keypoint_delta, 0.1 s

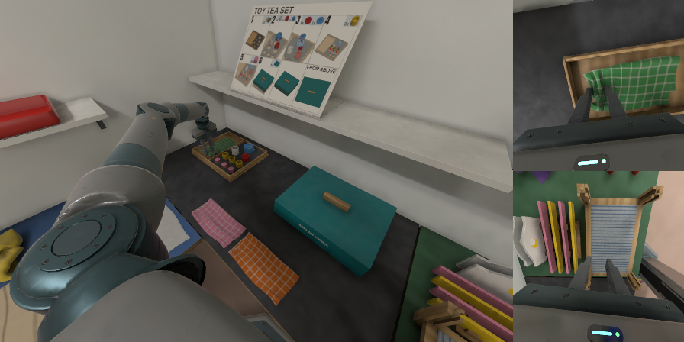R 515 396 -56, -2 100 1, -77 -1 -64, 36. L -282 593 827, -3 100 7, 68 -3 74, 33. Base. Head 38 42. Camera 1378, 0 67 74, 100 0 0

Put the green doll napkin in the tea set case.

R500500500 L497502497503500503496501495 B500500500 E500500
